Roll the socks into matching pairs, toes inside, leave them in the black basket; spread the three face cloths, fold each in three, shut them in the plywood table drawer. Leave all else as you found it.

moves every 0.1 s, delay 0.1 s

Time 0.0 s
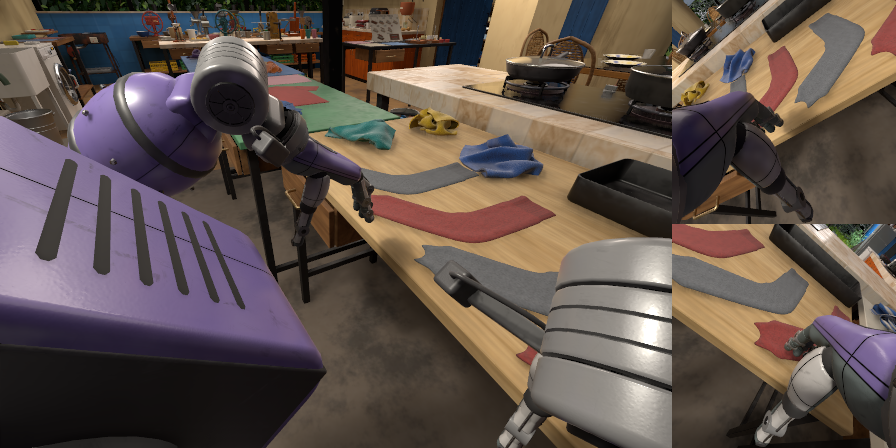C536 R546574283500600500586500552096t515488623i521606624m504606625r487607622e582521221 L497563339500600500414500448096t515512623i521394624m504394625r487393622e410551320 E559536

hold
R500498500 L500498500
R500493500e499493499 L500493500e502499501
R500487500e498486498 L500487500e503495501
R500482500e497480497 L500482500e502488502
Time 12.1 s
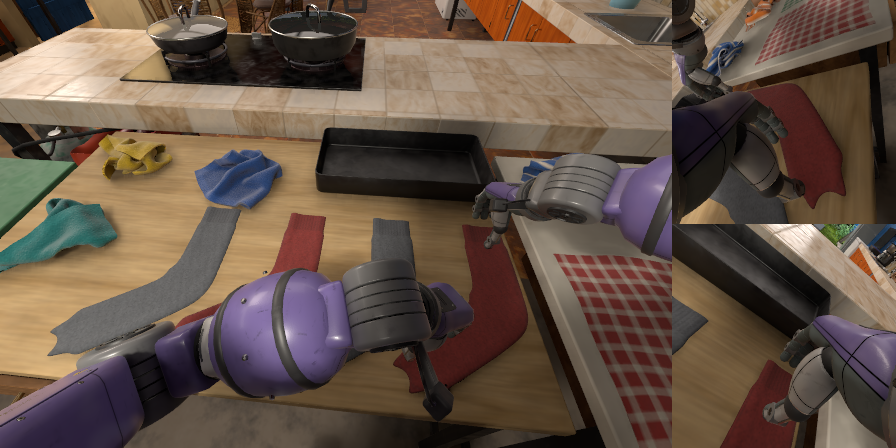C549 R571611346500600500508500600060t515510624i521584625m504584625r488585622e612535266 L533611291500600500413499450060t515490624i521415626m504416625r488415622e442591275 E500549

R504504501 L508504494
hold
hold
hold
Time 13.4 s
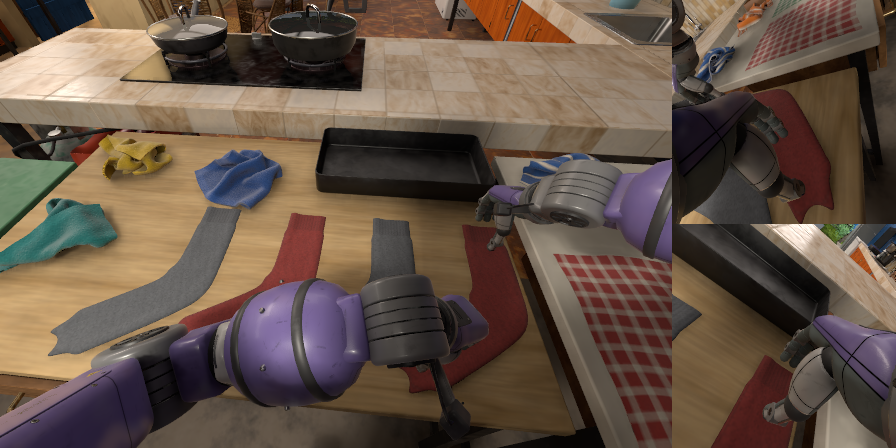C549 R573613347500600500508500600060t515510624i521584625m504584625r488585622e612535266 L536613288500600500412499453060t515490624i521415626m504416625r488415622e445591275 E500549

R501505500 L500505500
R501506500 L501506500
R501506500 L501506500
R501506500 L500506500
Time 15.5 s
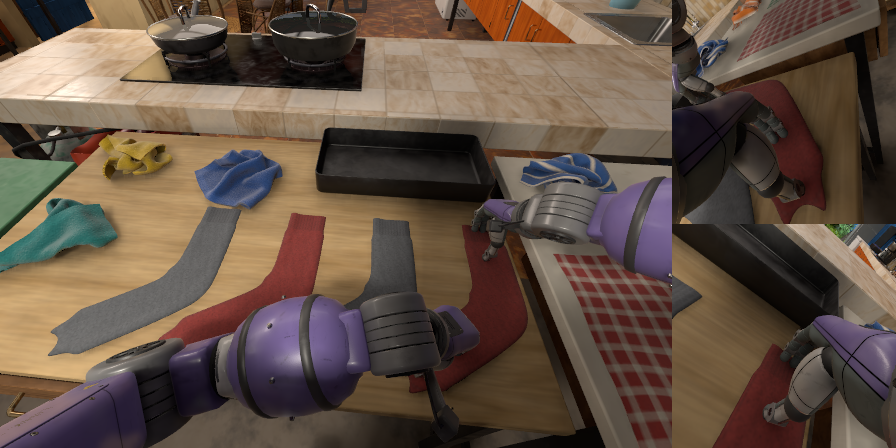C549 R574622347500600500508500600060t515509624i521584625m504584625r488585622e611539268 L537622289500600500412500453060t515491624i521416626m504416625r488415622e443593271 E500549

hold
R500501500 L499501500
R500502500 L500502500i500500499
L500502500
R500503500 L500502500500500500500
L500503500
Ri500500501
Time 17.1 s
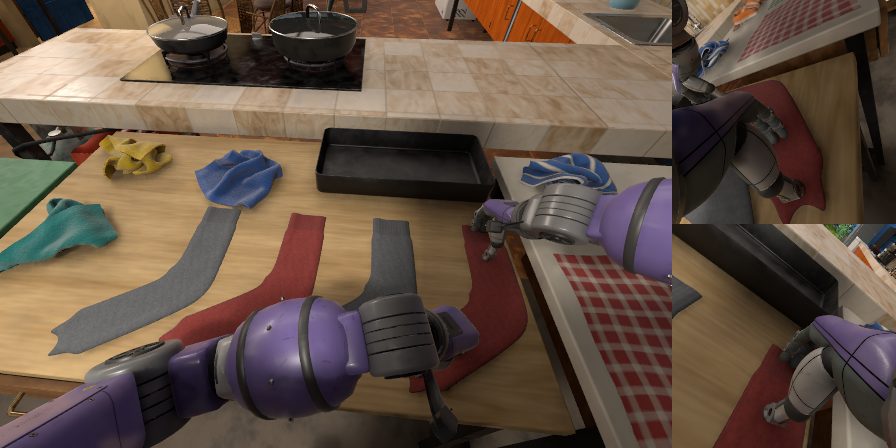C549 R574622347500600501508499600059t515509624i521584625m504584625r488584622e611539268 L537622289501600500412501453059t515491624i521416626m504416625r488416622e443594271 E500549

R500503496t500505500i500495500m500495500r500495500 L502503502t500495500i500505500m500505500r500505500
R500503496t500505500i500495500m500495500r500495500 L502503502t500496500i500505500m500505500r500505500
R500503497t500504500i500495500m500495500r500495500 L502503501t500496500i500505500m500505500r500505500
R500503497t500504500i500495500m500495500r500495500 L502503501t500496500i500505500m500505500r500505500
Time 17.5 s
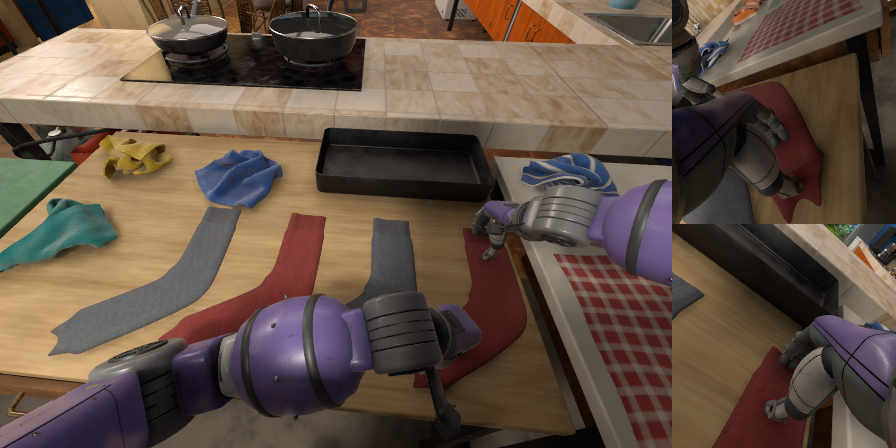C549 R574622346500600501508499600049t515515624i521578625m504578625r488578622e611539267 L538622290501600500412501453049t515485624i521421626m504422625r488422622e444593272 E500549

R500503496t500504500i500495500m500495500r500495500 L502503502t500496500i500505500m500505500r500505500
R500503496t500504500i500495500m500495500r500495500 L502503502t500496500i500506500m500505500r500505500
R500503496t500504500i500495500m500495500r500495500 L502503502t500496500i500506500m500505500r500505500
R500503496t500504500i500495500m500495500r500495500 L502503502t500496500i500506500m500505500r500505500
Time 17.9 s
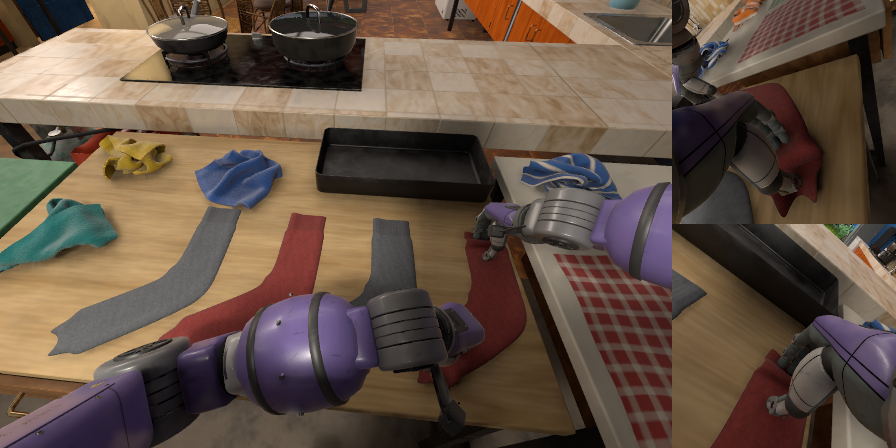C549 R573622345500600501508499600038t515519624i521573625m504572625r488571622e612539266 L539622290501600500412501453040t515482624i521426626m504428625r488429622e445593272 E500549

R500503496t500504500i500495500m500495500r500495500 L502503502t500496500i500506500m500505500r500505500
R500503496t500503500i500495500m500495500r500495500 L502503501t500495500i500506500m500505500r500505500
R500503496t500503500i500495500m500495500r500495500 L502503502t500495500i500506500m500505500r500505500
R500503496t500503500i500495500m500496500r500495500 L502503502t500495500i500506500m500505500r500505500
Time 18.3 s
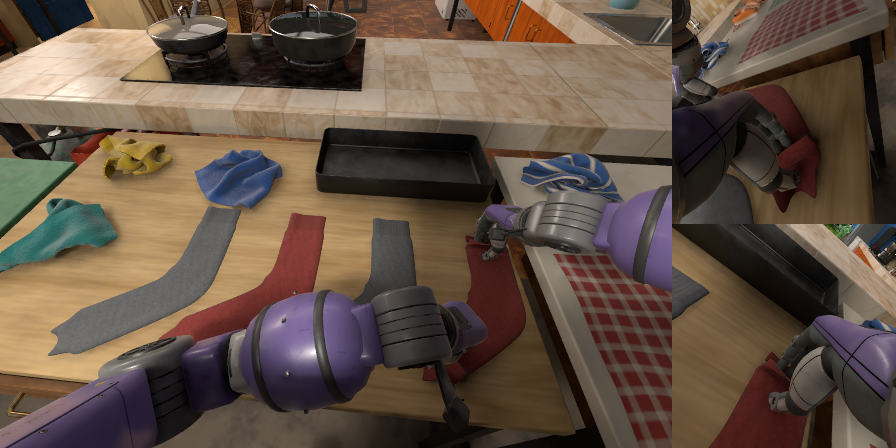C549 R573622343500600501508499600027t515524624i521567625m504566625r488565622e612539265 L540622291501600500412500453030t515478624i521433626m504434625r488435622e446593272 E500549

R500503496t500503500i500495500m500496500r500495500 L502503502t500495500i500506500m500505500r500505500
R500503496t500503500i500494500m500496500r500495500 L502503502t500495500i500507500m500505500r500505500
R500503497t500503501i500494500m500496501r500495500 L502503502t500495500i500507500m500505500r500505500
R500503496t500503501i500494500m500496501r500494500 L502503501t500495500i500507499m500505500r500505500
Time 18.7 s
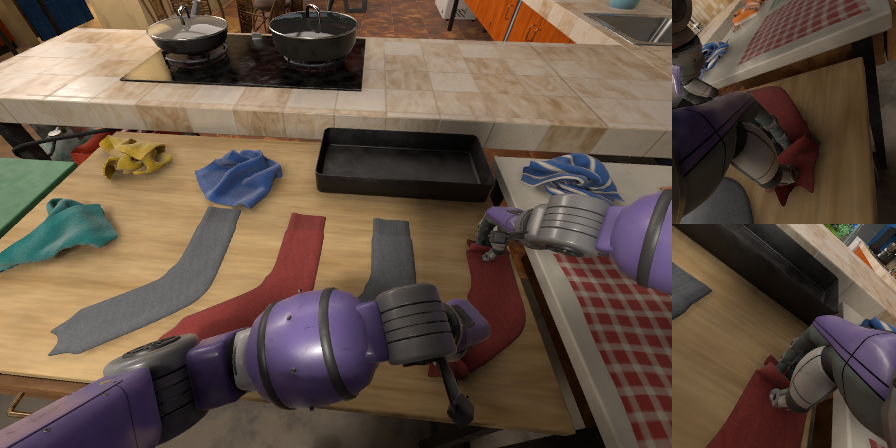C549 R573622342500600501508499600018t515528624i521561626m504561625r488559622e613539264 L542622291501600500412500453018t515472625i521439626m504440625r488441622e448593273 E500549

R500503496t500504500i500494500m500495500r500494500 L502504501t500494500i500508499m500505500r500505500
R500503496t500505500i500494500m500494500r500494500 L502503501t500494500i500507499m500505500r500505500
Rt500506500i500493500m500494500r500494500 L501503501t500494499m500505500r500506500
Ri500492499m500494500 Lt500493499i500506499m500505500r500506500
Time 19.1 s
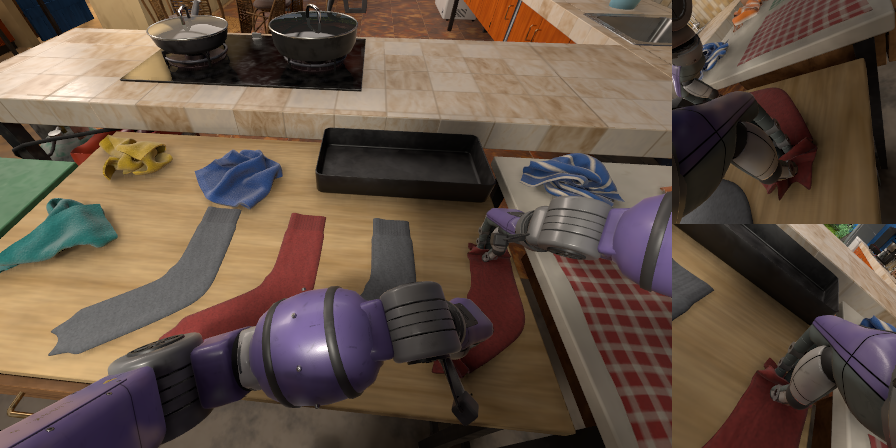C549 R573622341500600501508499600008t515532624i521555626m504555626r488551622e613539263 L543622292500600500412500453006t515467625i521447626m504446625r488448622e449593273 E500549

R501504499t500507500i500493498m500494499 Lt500497499m500505500
Rt500508499m500495499 Lt500496499i500503499m500501500
Rt500511497i500493498 Lt501487497i499506498m500503499
R501503500t501520493i499487495m501494497 Lt502479493i499510496m500504497
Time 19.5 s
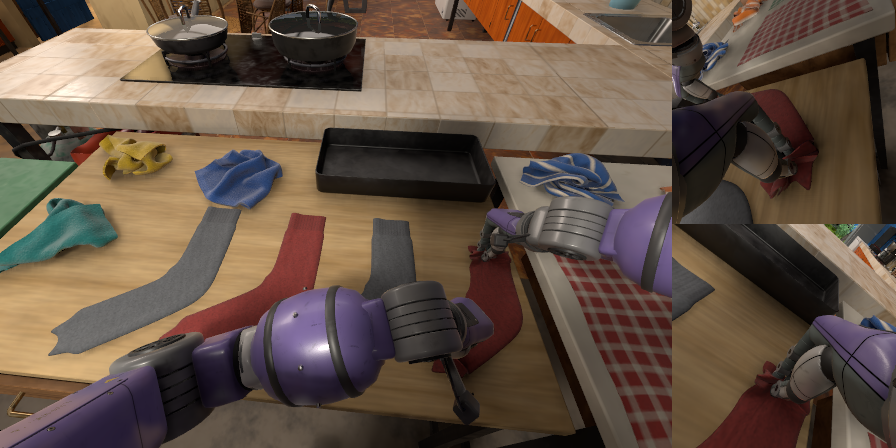C549 R573622341500600501508500600000t515535626i521551626m504550626r488547622e613539263 L543622292500600500412500453002t515467625i521450626m504450626r488453622e449593273 E500549

Rt502526490i498484493m501492496 Lt503474490i499514494m501506496
hold
L500502501
Ri498484493 Lt502476491i494512495m500506498
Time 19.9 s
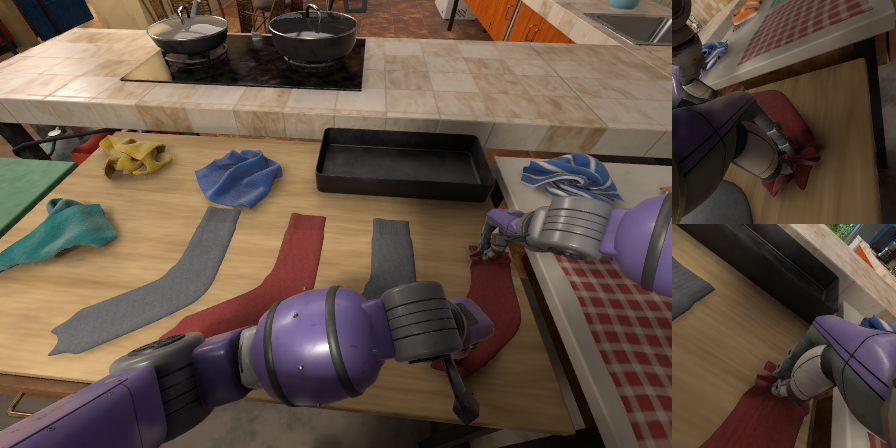C549 R573622341500600500508500600000t515536625i521550626m504549626r488547622e613539263 L543622292500600500412500453000t516464625i526451625m505451625r488453622e449593273 E500549

R501503500 L500502500
hold
Rt502525490 Lt502475490i495513494m500507497
hold
hold
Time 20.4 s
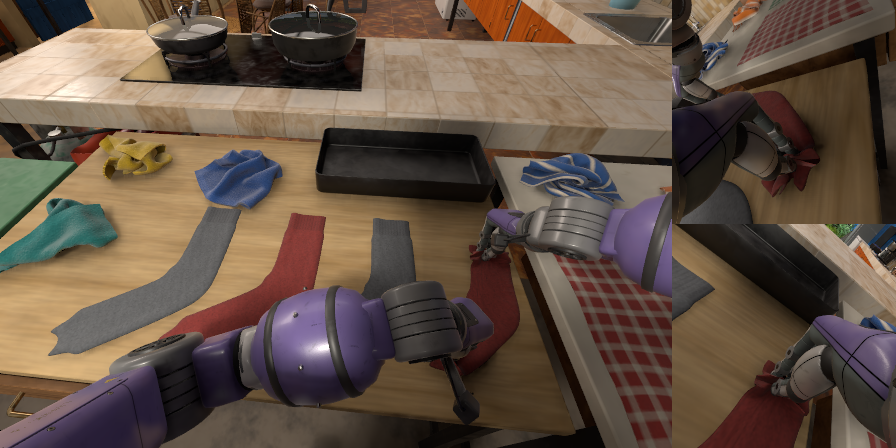C549 R573622341500600500508500600000t516537625i524549625m504548626r488547622e613539263 L543622292500600500412500453000t515463625i524450626m504451625r488453622e449593273 E500549

Li495514494
hold
R500500500 L500500501
R500497500 L499496501
R500493500 L499492501
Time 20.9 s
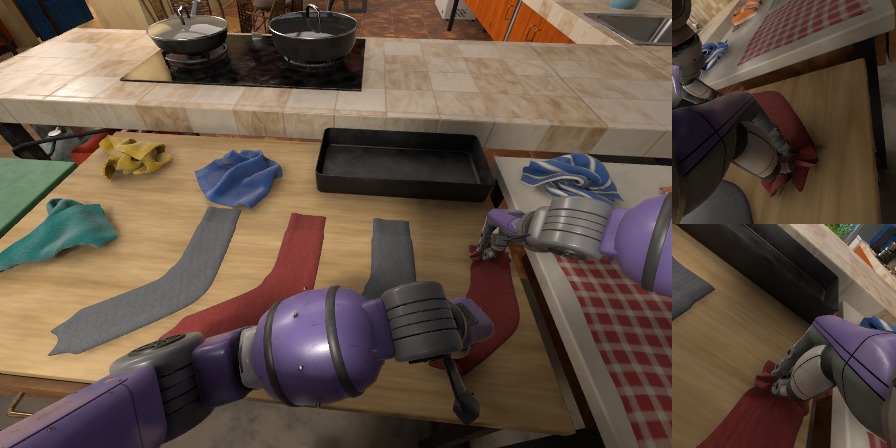C549 R573622340500600500508500600000t515537625i524549625m504548626r488547622e613539263 L543622292500600500412500453000t513463625i520449626m503451625r488453622e449593273 E500549

R499489500 L499490500
R498487500 L499488499
R498488500 L498487500
R498487501 L498487500
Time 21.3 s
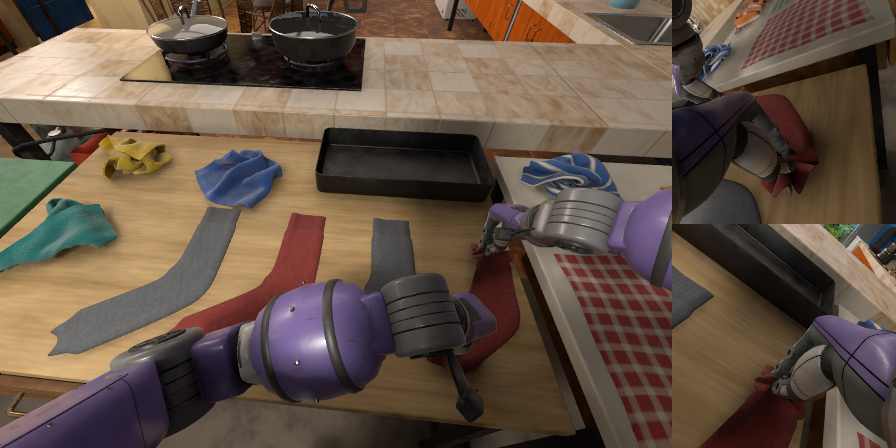C549 R573618340500600500508500600000t515537625i524549625m504548626r488547622e614538262 L542618292500600500412500453000t513463625i519449626m503451625r488453622e449592274 E500549

R498486500 L498487500
R497486500 L497486500
R496486501 L496486500
R495486501 L495486501
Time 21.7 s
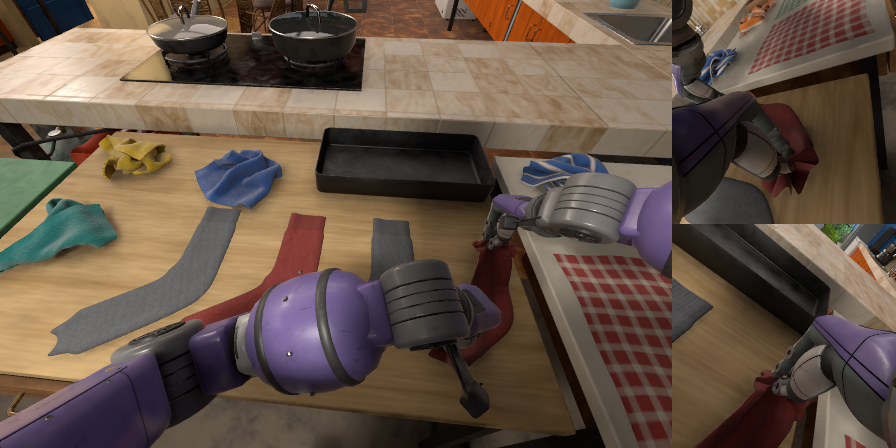C549 R571611340500600500509500600000t515538625i524549625m504548626r488547622e615535261 L541611292500600500412500453000t513463625i519449626m503451625r488453622e450590276 E500549

R494486500 L494486501
R493487501 L493486501
R492487501 L493487501
R491487501 L492487501
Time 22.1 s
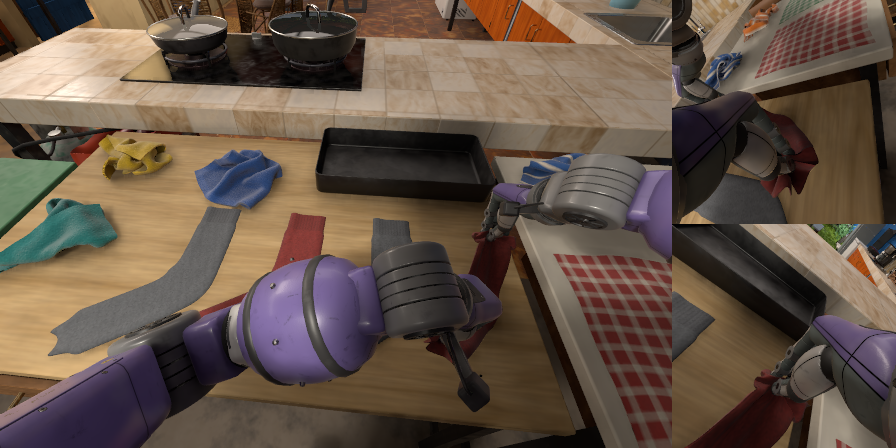C549 R569606341500600500509500600000t515538625i524549625m504548626r488547622e615534261 L538606292500600500412500453000t513463625i519449626m503451625r488453622e449589278 E500549

R492488501 L491488501
R491488501 L491488501
R491490501 L491490501
R491490502 L491491501
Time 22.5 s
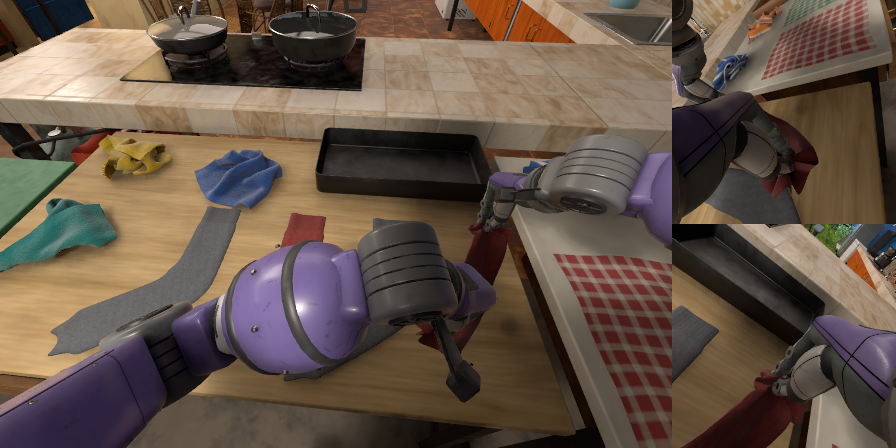C549 R565600341500600500508500600000t515538625i524549625m504548626r488547622e614533263 L535600293500600500412500453000t513463625i519449626m503451625r488453622e447587280 E500549

R492491501 L492492501
R492492501 L493492501
R493494501 L494493501
Re498494504 L496496501
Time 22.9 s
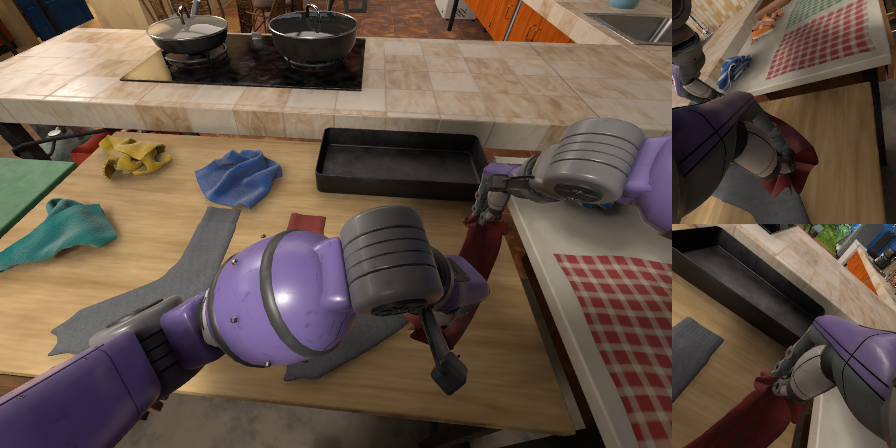C549 R562596342500600500509500600000t515538625i524549625m504548626r488547622e613532265 L531596293500600500412500453000t513463625i519449626m503451625r488453622e445586281 E500549

R499499500 L498499500e497497503
Le497497502
hold
hold
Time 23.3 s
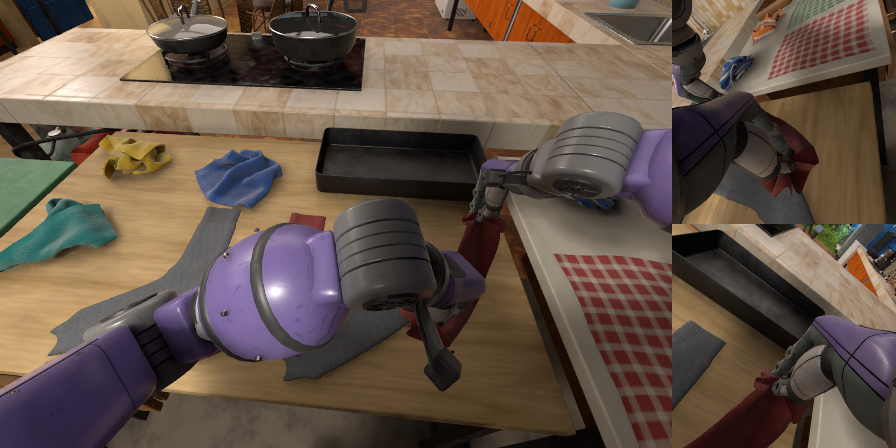C549 R561595342500600500508500600000t515538625i524549625m504548626r488547622e612530266 L530595293500600500412500453000t513463625i519449626m503451625r488453622e444585282 E500549

hold
hold
hold
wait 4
R495500500 L495500500
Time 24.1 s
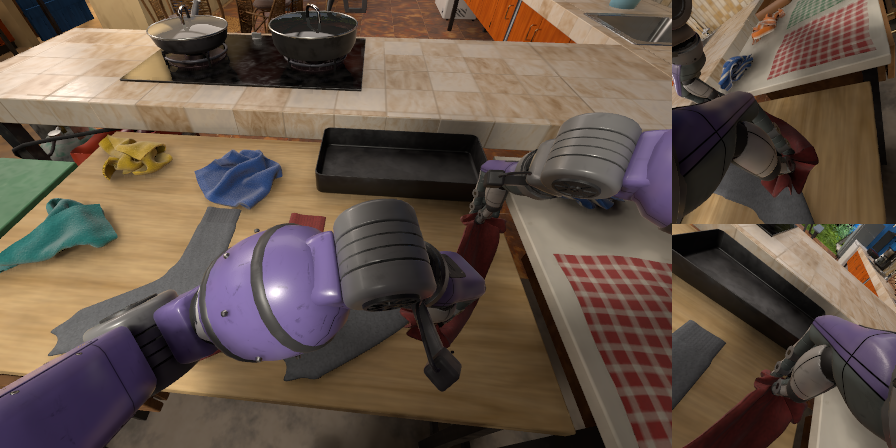C549 R561595342500600500508500600000t515538625i524549625m504548626r488547622e612530266 L530595293500600500412500453000t513463625i519449626m503451625r488453622e444585282 E500549

R490499500 L490499500
R487499500 L487499500
R486499500 L487499500
R485499500 L486499500
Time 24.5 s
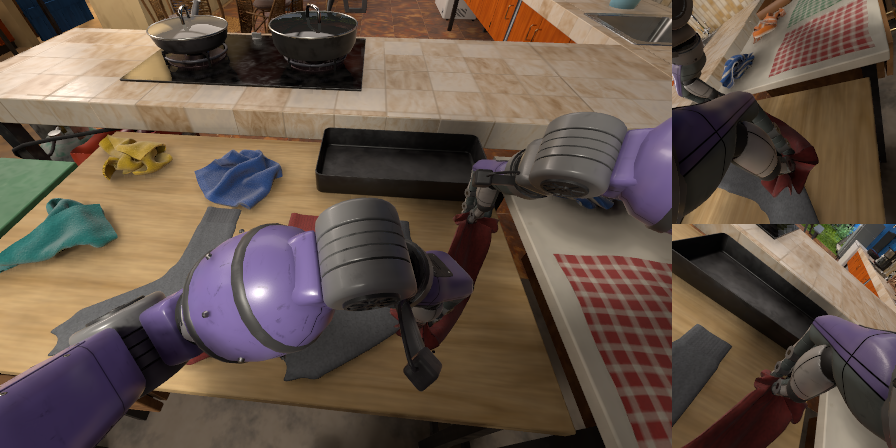C549 R556595342500600500509500600000t515538625i524549625m504548626r488547622e611530268 L526595293500600500412500453000t513463625i519449626m503451625r488453622e441585281 E500549

R484498500 L485499500
R483498500 L483499500
R482499500 L482499500
R482499499 L482499500
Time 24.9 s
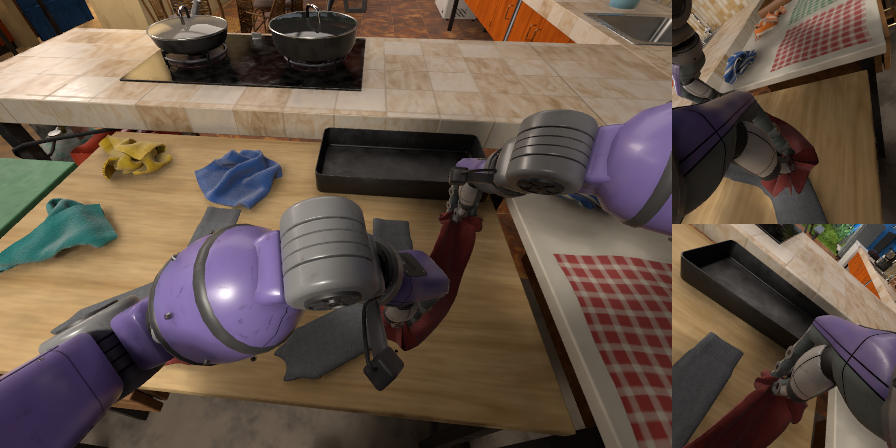C549 R549594342500600500509500600000t515538625i524549625m504548626r488547622e608530273 L519594293500600500412500453000t513463625i519449626m503451625r488453622e434585280 E500549

R481499500 L481499500
R481499500 L480499500
R479499500 L480499500
R479500500 L480500500
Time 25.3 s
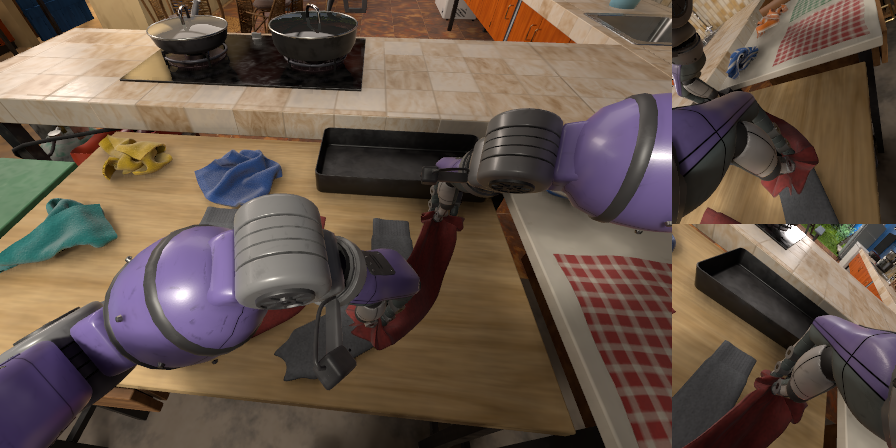C549 R541594342500600500509500600000t515538625i524549625m504548626r488547622e604530278 L510594293500600500412500453000t513463625i519449626m503451625r488453622e426585278 E500549

R479500500 L479500500
R479499500 L478500499
R478499500 L478499500
R476499500 L477499500
